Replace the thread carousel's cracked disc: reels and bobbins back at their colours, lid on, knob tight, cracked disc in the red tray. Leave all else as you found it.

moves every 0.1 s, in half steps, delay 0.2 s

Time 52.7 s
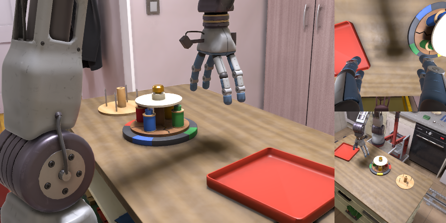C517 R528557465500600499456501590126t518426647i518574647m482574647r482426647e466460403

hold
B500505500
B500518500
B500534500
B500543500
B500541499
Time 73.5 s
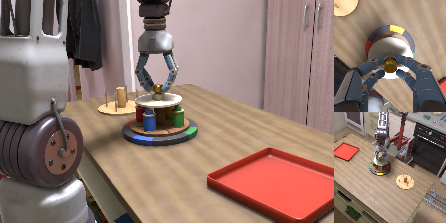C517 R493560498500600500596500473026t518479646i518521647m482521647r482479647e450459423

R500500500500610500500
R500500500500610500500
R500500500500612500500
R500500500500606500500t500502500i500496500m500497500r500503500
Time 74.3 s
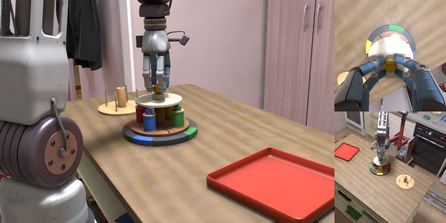C517 R493560498499600500474500404018t518483646i518517647m482518647r482483647e450459423

Rt500504499i500494498m500495499r500504499
Rt500515494i500480491m500482492r500518492
Rt500520490i500472485m500473486r500527486
Rt500518491i500476487m500477488r500523488
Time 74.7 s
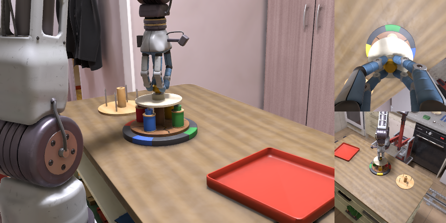C517 R493560498500600500465500406009t518488647i518512647m482513647r482487646e450459422

Rt499512494i500482491m500483492r500517492
R499496502500498500500t499508497i500487495m500488495r500512495
R499496502500476500500t499506498i500490496m500491496r500509496
R500496500500446500500t499506498
R500498500501418498500t499504498i500491496m500492497r500508497
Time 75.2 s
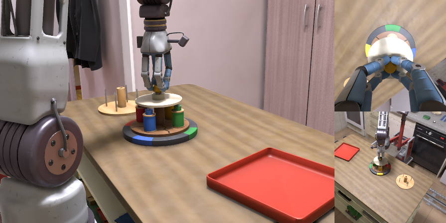C517 R493560498500600500466500406000t519493645i518508645m482509645r482491645e451459423

R499498502501398498500t499503498i500494497m500495498r500506498
R499498502500390500500t499501499i500496499m500498499r500503499
R499498502500390500500i500496499
R500498500501390498500
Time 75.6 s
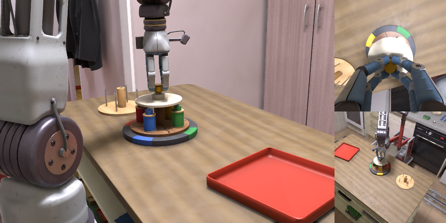C517 R493560498500600500521500402002t519492646i518510646m482509646r482490646e450459423

R500498500501388498500m500496499
R500498500500388500500
R500498500500388500500i500494498m500495499r500504499
R500498500501390498500
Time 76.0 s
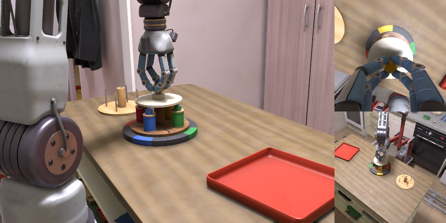C517 R493560498500600500587500450003t519491646i518510646m482510646r482490646e450459422

R499498502501390498500i500495498m500496498
R499498502498388499500i500496499m500498499r500503499
R500498500498388499500t499501500i500497499r500502499
R500498500500388500500m500499499
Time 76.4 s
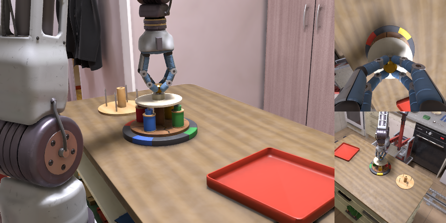C517 R493560498500600500595500530003t519491646i518510646m482510646r482490646e450459422

R500498500500388500500i500498499
R500498500500390500500t499500500m500499500r500501500
R500498500500390500500
R500498500501388498500i500499500m500499500
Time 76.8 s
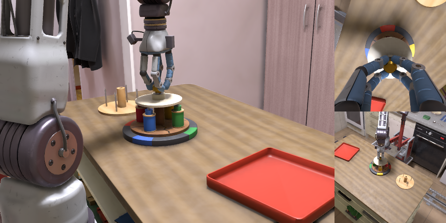C517 R493560498500600500541500591004t519491646i518510647m482510646r482489646e451459423

R500498500501388498500
R500498500500388500500m500500499
R500500500498388499500
R500500500499390497500r500501500
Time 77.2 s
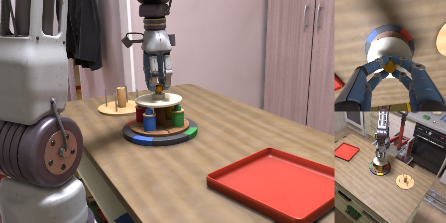C517 R493560498500600500460500592005t519490646i518511647m482510646r482489646e450459422

R500498500501390498500
R500498500500388500500
R500500500500388500500
R500500500500388500500
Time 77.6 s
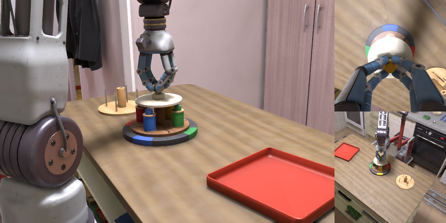C517 R493560498500600500405500532005t519490646i518511647m482511646r482489647e450459422

R500498500501390498500
R500498500501402498500
R499498502501418498500m500499500
R499500502498450499500t499498500i500501500m500501501r500499500
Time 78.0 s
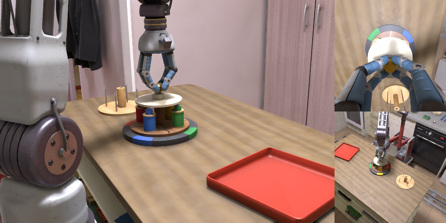C517 R493560498500600500412500452005t519490646i518511647m482511646r482489647e450459422

R500500500500482500500t499494500i500505500m500505501r500495500
Rt499491500i500509500m500509500r500492500
R500500500500500500500t500492500i500509500m500509500r500492500
Rt500494500
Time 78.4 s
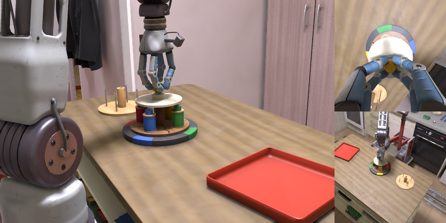C517 R493560498500600500438500422009t519487647i518512647m482512647r482487647e450459422

Rt500498500
R500500500500502500500i500501500
R500500500500524500500
R500500500500554500500m500499500
